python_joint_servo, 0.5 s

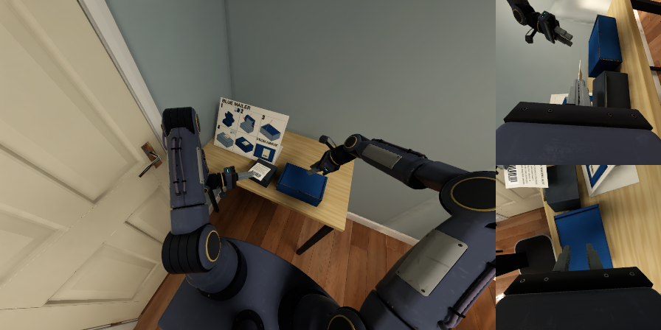R joints 0 51 18 77 -10 50 117, 568 -22 185, 3 45 -89, 99 -16 -5, 30. L joints 26 53 -22 118 -86 -89 92, 442 222 152, 67 -74 -6, -8 1 -100, 0. Torso joints 577. Base. Camera 41 35 784, 55 28 -79, 45 -89 0
right.servo_j([-0.004, 0.898, 0.308, 1.345, -0.173, 0.878, 2.040])
right.gripper.move(0.030)
left.servo_j([0.456, 0.924, -0.387, 2.054, -1.495, -1.546, 1.598])
left.gripper.move(0.000)
torso.move(0.577)
base.move(0.000, 0.000, 0.000)

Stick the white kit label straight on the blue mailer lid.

right.servo_j([0.243, 0.979, 0.475, 1.418, -0.032, 0.571, 1.872])
right.gripper.move(0.016)
left.servo_j([0.194, 0.903, -0.291, 2.195, -1.219, -1.340, 1.601])
